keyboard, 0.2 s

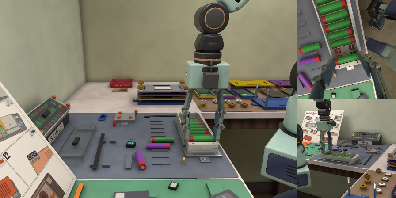R 141 264 558, 0 100 0, 100 0 2, 65. Base. Camera 1146, 0 30 95, 100 0 0

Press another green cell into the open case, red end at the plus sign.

> f2 x8
